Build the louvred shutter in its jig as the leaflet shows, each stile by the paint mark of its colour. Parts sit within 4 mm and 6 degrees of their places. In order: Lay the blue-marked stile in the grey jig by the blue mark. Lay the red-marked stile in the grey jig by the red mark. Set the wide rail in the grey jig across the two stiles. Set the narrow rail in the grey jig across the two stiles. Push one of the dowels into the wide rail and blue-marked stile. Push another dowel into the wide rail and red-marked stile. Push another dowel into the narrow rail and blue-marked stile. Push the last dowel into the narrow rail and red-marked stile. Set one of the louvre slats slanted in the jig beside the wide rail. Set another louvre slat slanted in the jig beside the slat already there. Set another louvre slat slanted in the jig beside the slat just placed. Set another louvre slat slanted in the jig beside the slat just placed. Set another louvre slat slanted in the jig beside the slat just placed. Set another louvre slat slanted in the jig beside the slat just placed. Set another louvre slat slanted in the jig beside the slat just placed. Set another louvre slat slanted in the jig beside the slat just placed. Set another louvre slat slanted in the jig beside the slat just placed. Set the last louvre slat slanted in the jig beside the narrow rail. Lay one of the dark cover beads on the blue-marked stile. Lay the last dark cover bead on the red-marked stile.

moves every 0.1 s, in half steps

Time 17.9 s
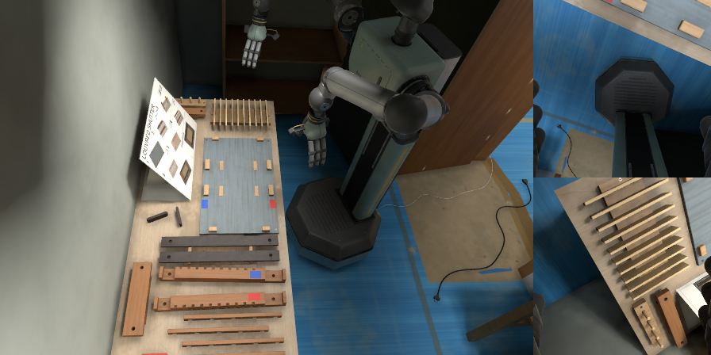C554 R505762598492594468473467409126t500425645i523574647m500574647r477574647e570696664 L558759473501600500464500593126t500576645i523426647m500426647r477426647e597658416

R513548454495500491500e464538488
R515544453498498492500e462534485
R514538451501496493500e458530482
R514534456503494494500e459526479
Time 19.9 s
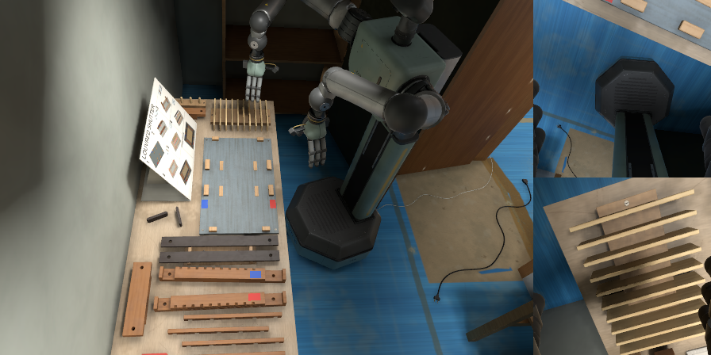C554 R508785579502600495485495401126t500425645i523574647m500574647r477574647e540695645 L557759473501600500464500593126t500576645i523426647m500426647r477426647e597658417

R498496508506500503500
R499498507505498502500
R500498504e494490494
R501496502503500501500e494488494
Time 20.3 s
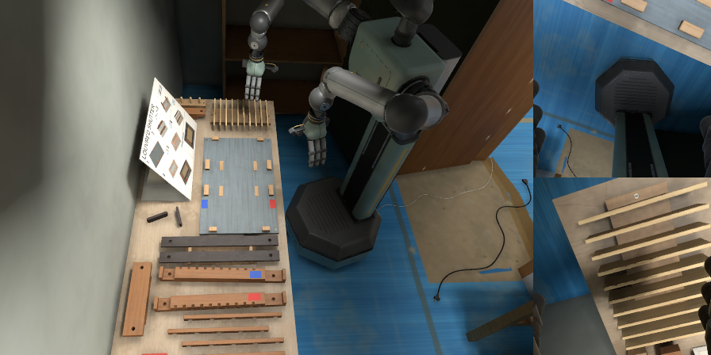C554 R507785581501600499486499401126t500425645i523574647m500574647r477574647e539693644 L558759473501600500464500593126t500576645i523426647m500426647r477426647e597658417

R501496502
hold
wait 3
R503498498
R505496497
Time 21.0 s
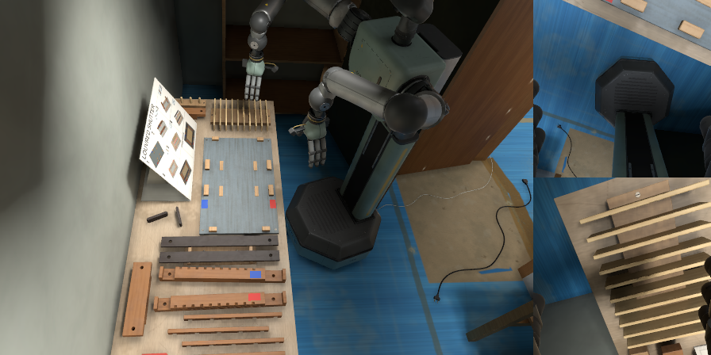C554 R507784581501600499485499401126t500425645i523574647m500574647r477574647e539692643 L558759473501600500464500593126t500576645i523426647m500426647r477426647e597657417

hold
hold
hold
B502501499
B507506495
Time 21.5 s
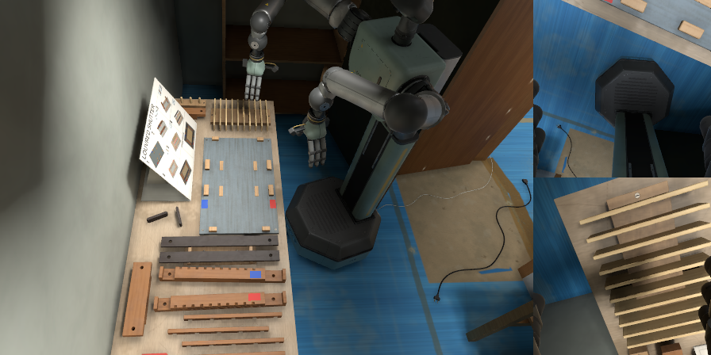C554 R507784581501600499485499401126t500425645i523574647m500574647r477574647e539692643 L557759473501600500464500593126t500576645i523426647m500426647r477426647e597658417

B515513489
B524521483
B532527478
B538532473
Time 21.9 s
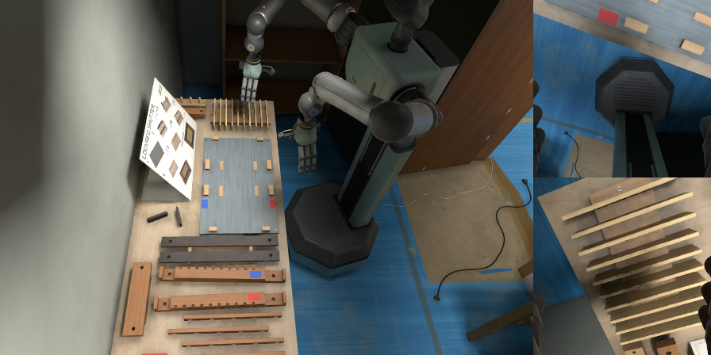C554 R503784575501600499480499402126t500425645i523574647m500574647r477574647e538692636 L547759465501600500469500595126t500576645i523426647m500426647r477426647e586658408

B544537469
B548540466
B551542464
B551542464
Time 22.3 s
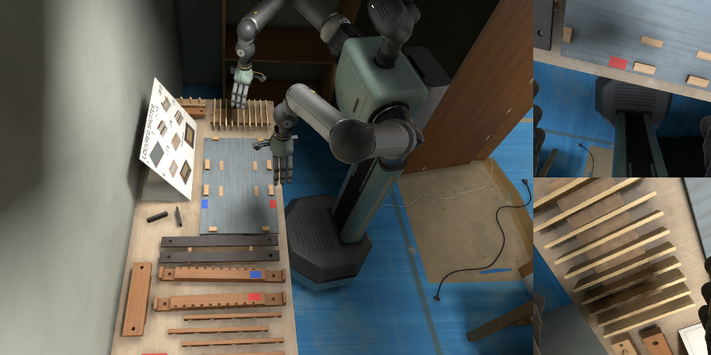C554 R494784565501600499470499405126t500425645i523574647m500574647r477574647e536692623 L526759451501600500479500598126t500576645i523426647m500426647r477426647e560658391

B551542464
B550541465
B546537468
B541534471
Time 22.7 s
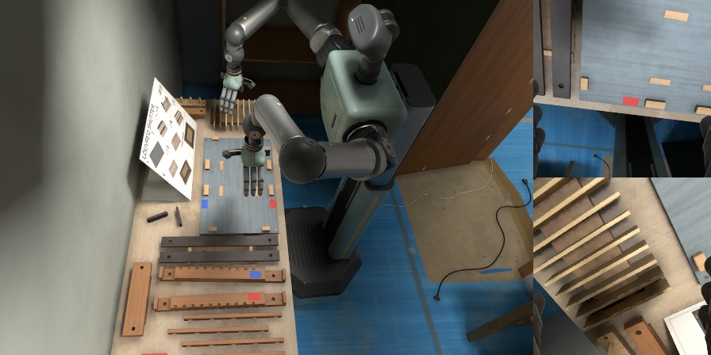C554 R484784556501600499460500408126t500425645i523574647m500574647r477574647e531692610 L504760439501600500489500599126t500576645i523426647m500426647r477426647e531657376

B535529475
B528524479
B520517485
B511510492
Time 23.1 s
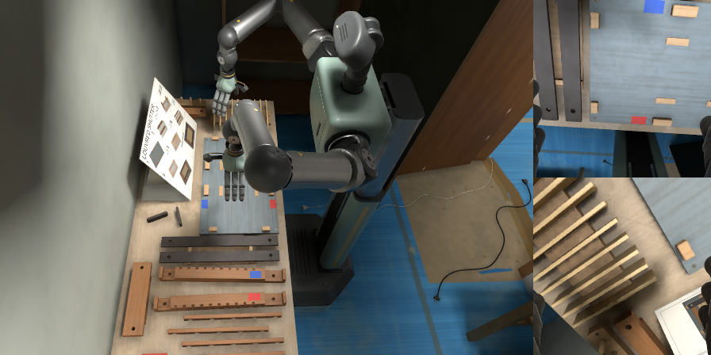C554 R478784552501600499455500411126t500425645i523574647m500574647r477574647e529692602 L492760434501600500495500600126t500576645i523426647m500426647r477426647e513657369

hold
hold
hold
hold
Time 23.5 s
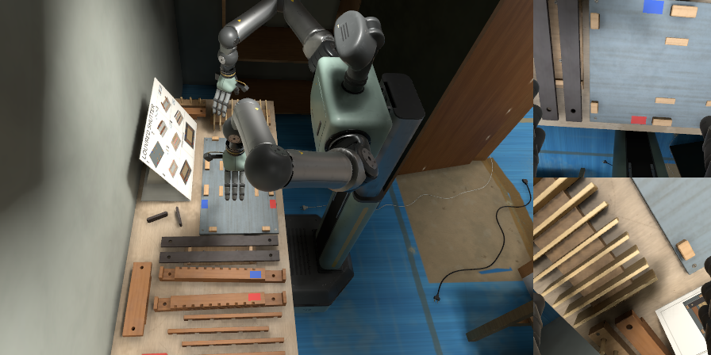C554 R479784553500600499455499411126t500425645i523574647m500574647r477574647e529692602 L493759435500600500495500600126t500576645i523426647m500426647r477426647e512657368

hold
hold
hold
hold
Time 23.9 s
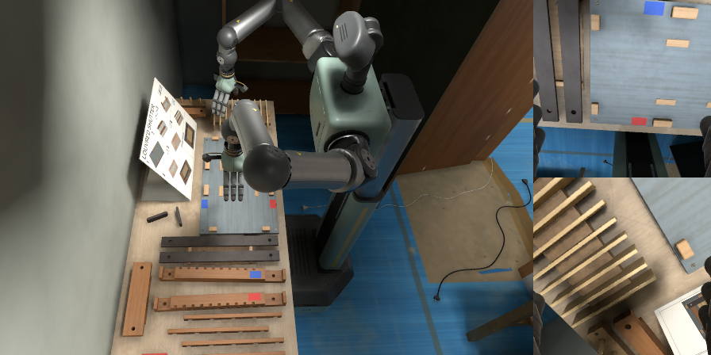C554 R478784552501600499455499411126t500425645i523574647m500574647r477574647e528692602 L492760434501600500495500600126t500576645i523426647m500426647r477426647e512658368

hold
L501502490500488500500t500497500i500503500m500503500r500503500
L499508478500474500500t500494500i500506500m500506500r500506500
L497512465500460500500t500491500i500509500m500509500r500509500
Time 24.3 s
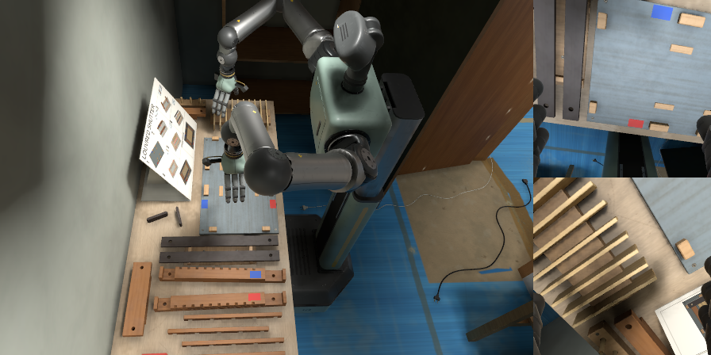C554 R479784552500600499455499411126t500425645i523574647m500574647r477574647e528692602 L492761432501600500482500598124t500572645i523430647m500430647r477430647e512659367

L497516458500450500500t500489500i500510500m500510500r500510500
L498520455500446500500t500490500i500511500m500511500r500511500
L499522457500444500500t500492500i500511500m500511500r500511500
L497524458498444501500t500494500i500511500m500511500r500511500e508520473
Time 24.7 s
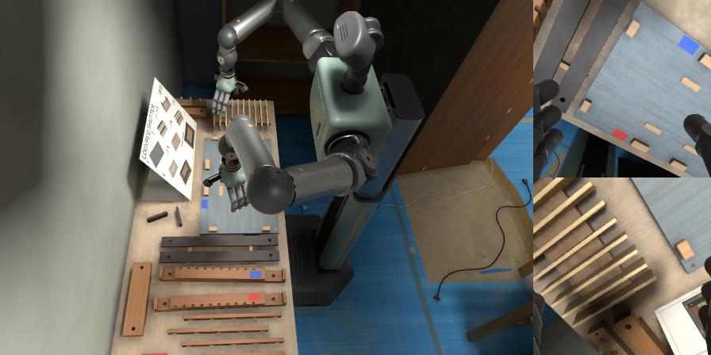C554 R479784552500600499455499411126t500425645i523574647m500574647r477574647e528692602 L491765423501600500444501583100t500561646i523443647m500443647r477443647e514664359

L497526458498444501500t500494500i500511500m500511500r500511500e509518475
L496526459500444500500t500494500i500511500m500511500r500511500e510522474
L496526459500444500500t500493500i500511500m500511500r500511500
L497526458500442500500t500492499i500511500m500511500r500511500
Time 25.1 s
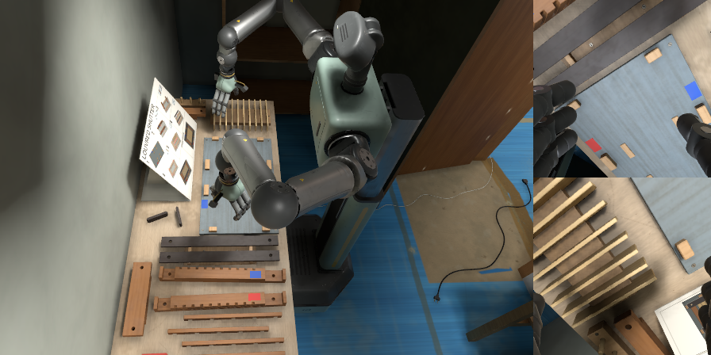C554 R479784552500600499455499411126t500425645i523574647m500574647r477574647e528692602 L490771414501600500415501553081t500555646i523456647m500456647r477456647e517668353

L497526458500444500500t500491499i500512500m500512500r500512500
L497528458500444500500t500490500i500511500m500511500r500511500
L498528460499444498500t500490500i500505500m500505500r500505500
L497526461499444498500t500490500i500504500m500504500r500504500e510520481
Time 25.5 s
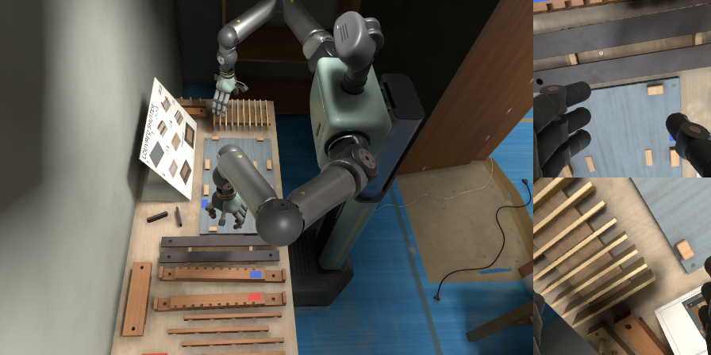C554 R479784552500600499455499411126t500425645i523574647m500574647r477574647e528692602 L489777405502600500401502513061t500545645i523466647m500466647r477466647e520675346

L497526461500442500500t500490500e513520479
L497528461500444500500t500494500i500501500m500501500r500501500e516524475
L498528460500444500500t500493499i500505499m500505499r500505499e514526481
L497528461500444500500t500499500i500501500m500501500r500501500
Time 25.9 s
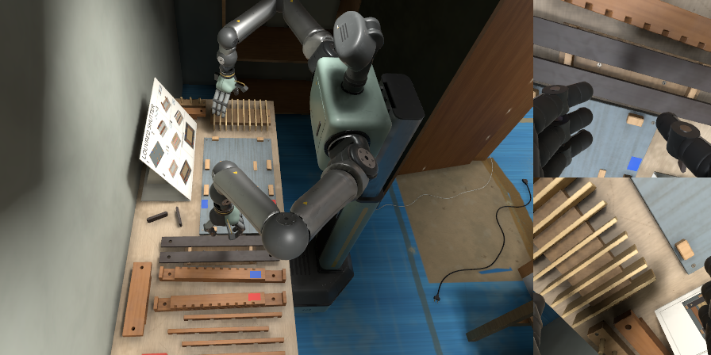C554 R479784552500600499455499411126t500425645i523574647m500574647r477574647e528692602 L487783397502600501405502470050t500537645i523469647m500469647r477469647e524680341

L497528461500444500500t500497500
L497530461500444500500t500497500
L497528463500444500500i500499500m500499500r500499500
L497528463500444500500
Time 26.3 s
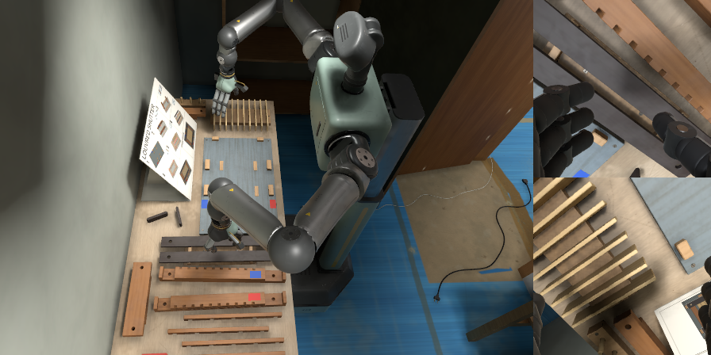C554 R479784552500600499455499411126t500425645i523574647m500574647r477574647e528692602 L486790389502600502426503433048t500535645i523469647m500469647r477469647e528686337

L497528463500444500500
L497530463500444500500
L497532463500444500500e516534484
L498532464500444500500
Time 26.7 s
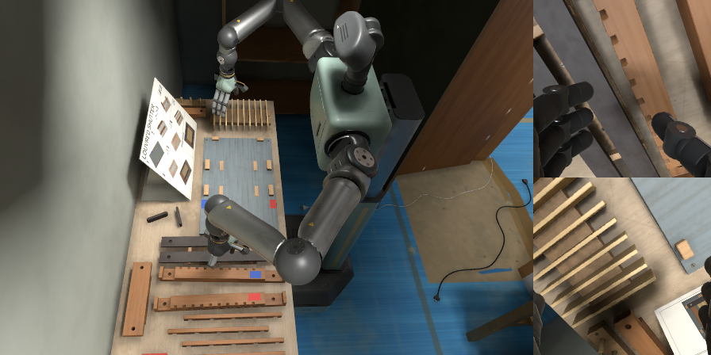C554 R479784552500600499455499411126t500425645i523574647m500574647r477574647e528692602 L485797381501600503460503408048t500534645i523468647m500468647r477468647e532692333

L498532464500444500500
L497532470501450502500
L500534475500458500500e512532489
L500530484500470500500
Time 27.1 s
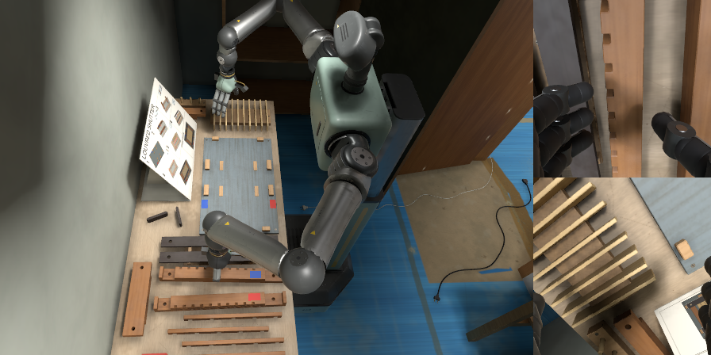C554 R479784552500600499455499411126t500425645i523574647m500574647r477574647e528692602 L484804375501600504494504400048t500534645i523468647m500468647r477468647e535698330

L501526490500482500500
L500514496501492502500
hold
hold
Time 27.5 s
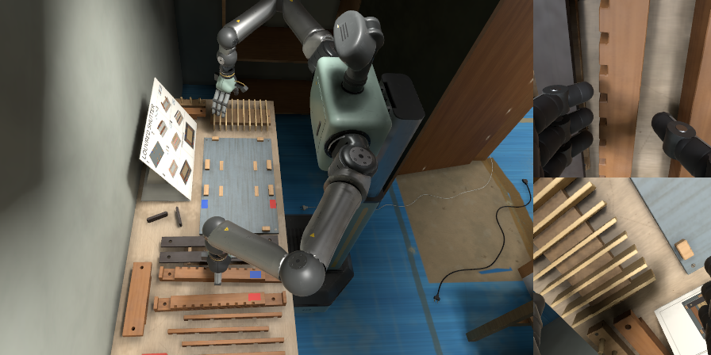C554 R479784552501600499455499411126t500425645i523574647m500574647r477574647e528692602 L484807374500600504500504400048t500534645i523468647m500468647r477468647e536700330

hold
L502498499
hold
L501502502500498500500
L500510504
L500516504500498500500
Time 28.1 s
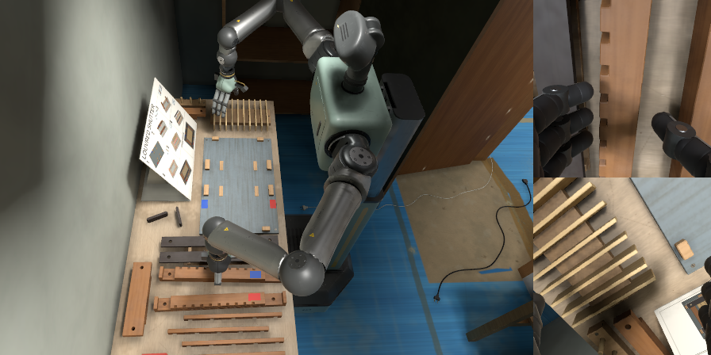C554 R479784552500600499455499411126t500425645i523574647m500574647r477574647e528692602 L484808374500600504500504400048t500534645i523468647m500468647r477468647e535701330

L500522504
L501524502500498500500
L501524502
L501520502t500497500i500504500m500504500r500504500
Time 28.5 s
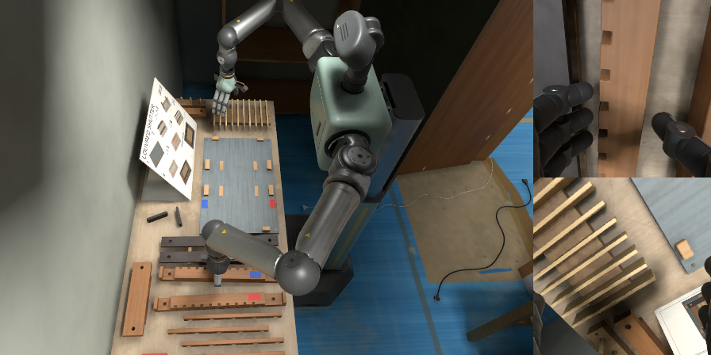C554 R479784552500600499455499411126t500425645i523574647m500574647r477574647e528692602 L484813375500600504502504400048t500534645i523468647m500468647r477468647e533703331

L503516501t500493500i500505500m500505500r500505500
L502510499t500490500i500505500m500505500r500505500
Lt500495500i500505500m500505500r500505500
Lt500495500i500505500m500505500r500505500
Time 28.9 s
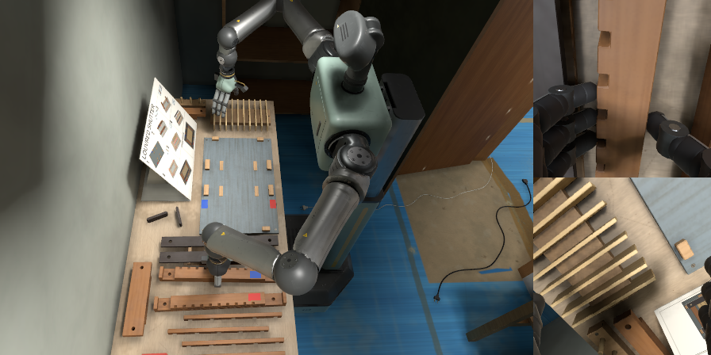C554 R479784552500600499455499411126t500425645i523574647m500574647r477574647e528692602 L484816375500600504502504400037t500528645i523473647m500473647r477473647e532704332

Lt500494498i500504499m500504499r500503499
Lt500482493i500509497m500509497r500509497
Lt500471487i500515495m500515495r500515495
Lt500470487i500515495m500515495r500515495
Li500516495m500516495r500516495
Lt500471487
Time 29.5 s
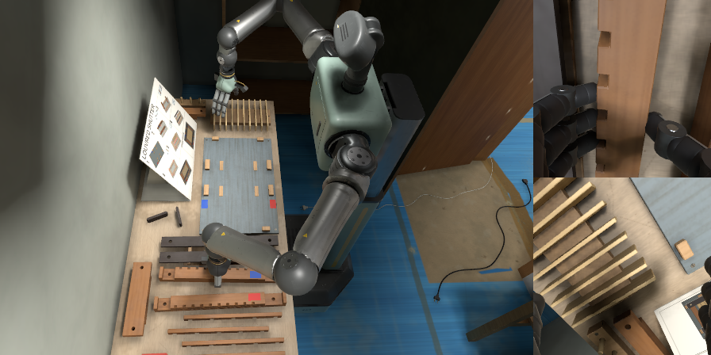C554 R479784552500600499455499411126t500425645i523574647m500574647r477574647e528692602 L484816375500600504502504400034t500526644i523474646m500474646r477474646e532704331

hold
hold
L504494503
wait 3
L502484499
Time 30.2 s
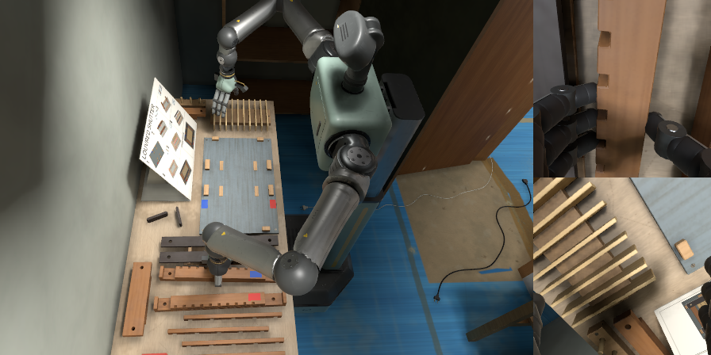C554 R479784552500600499455499411126t500425645i523574647m500574647r477574647e528692602 L484816375500600504502504400034t500526644i523474646m500474646r477474646e533704331

L502468499
L501450502
L504436507
L509432520499508498500e497472504
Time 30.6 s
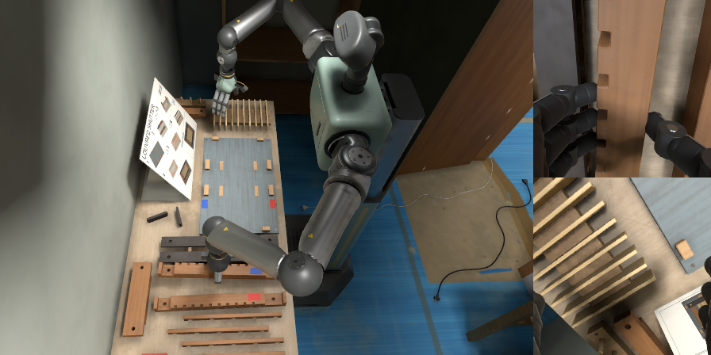C554 R479784552500600499455499411126t500425645i523574647m500574647r477574647e528692602 L484807375500600504502504400034t500526644i523474646m500474646r477474646e535701330

L515436540499518498500e487470510
L524452567499530498500e470474519
L528470592500538500500e451484532
L529484610500546500500e430488548
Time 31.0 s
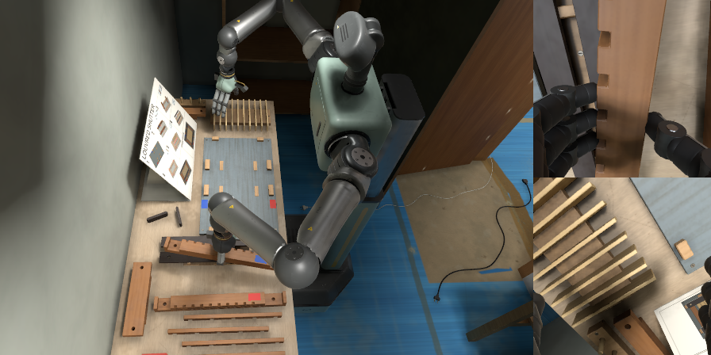C554 R479784552500600499455499411126t500425645i523574647m500574647r477574647e528692602 L488797388501600503481504402034t500526644i523474646m500474646r477474646e530696333

L525492619499550498500e415488561
L517496621499550498500e408490574
L512500624502550499500e408494590
L503502624502550499500e410496602
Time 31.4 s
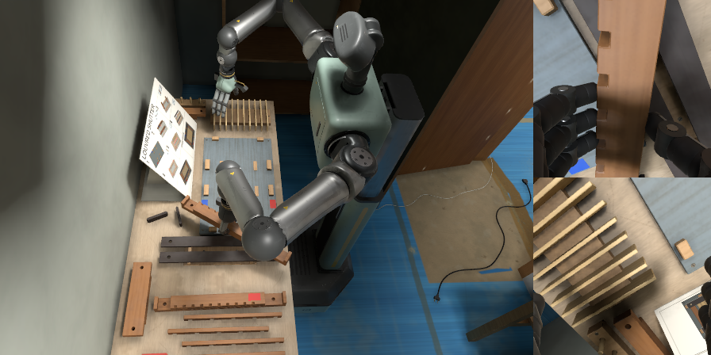C554 R478784552500600499455499411126t500425645i523574647m500574647r477574647e528692602 L492796415503600502447503416034t500526644i523474646m500474646r477474646e511694349

L495502622499550498500e415498611
L485502621499550498500e426500619
L476504618500550500500e440502623
L467504614500548500500e452502620
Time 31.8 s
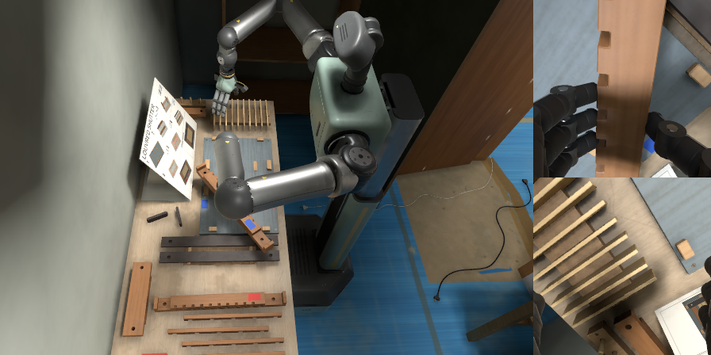C554 R479784552501600499455499411126t500425645i523574647m500574647r477574647e528692602 L489798441504600500419504441034t500526644i523474646m500474646r477474646e495694375

L461506611502548499500e464502621
L452508611502550499500e473502625
L446512605501550502500
L448516591501544502500
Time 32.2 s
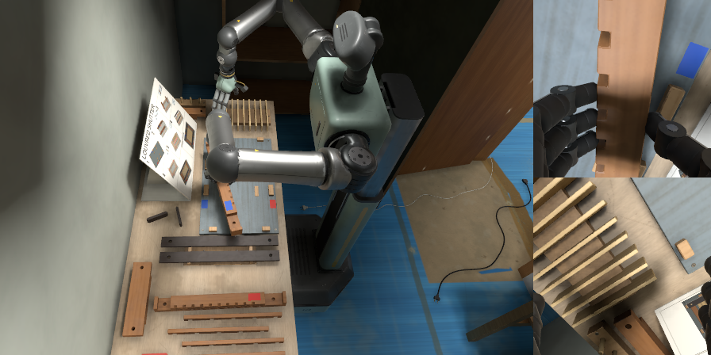C554 R479784552500600499455499411126t500425645i523574647m500574647r477574647e528692602 L479801466505600499403505475034t500526644i523474646m500474646r477474646e488694402

L455522571500536500500
L469522547501526502500
L482518526501516502500
L493508508
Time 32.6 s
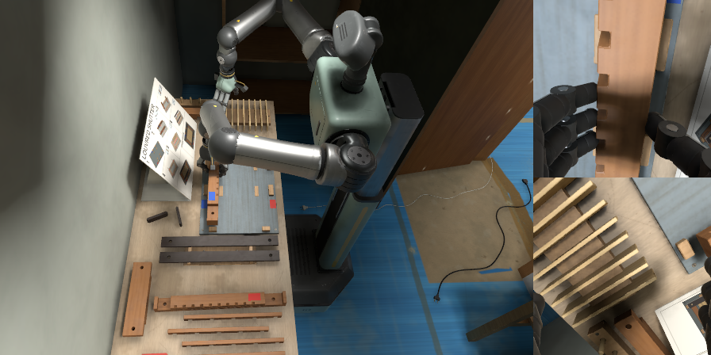C554 R479784552501600499455499411126t500425645i523574647m500574647r477574647e528692602 L471806478505600498400505495034t500526644i523474646m500474646r477474646e488698416

L500500500
hold
hold
hold
hold
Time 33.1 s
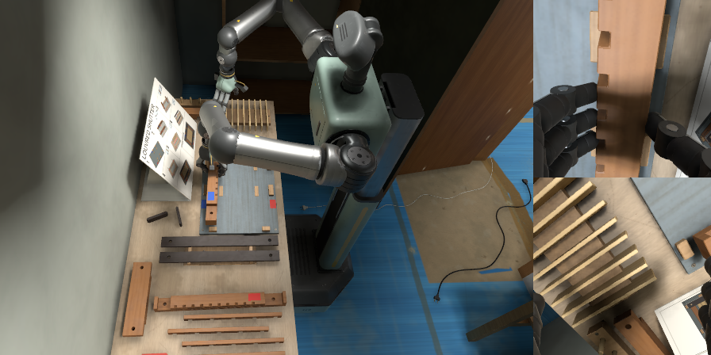C554 R479784552500600499455499411126t500425645i523574647m500574647r477574647e528692602 L471806478505600498400505496034t500526644i523474646m500474646r477474646e488698417

L503498496
hold
hold
L503496496
hold
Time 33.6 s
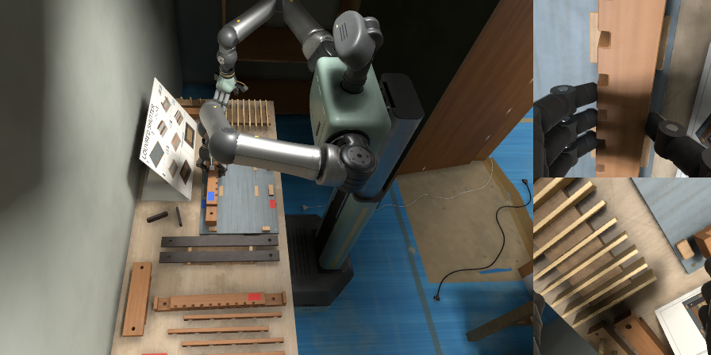C554 R479784552500600499455499411126t500425645i523574647m500574647r477574647e528692602 L471807478505600498400505496034t500526644i523474646m500474646r477474646e488698417

hold
L503498501
L505502502498498501500
L508504502
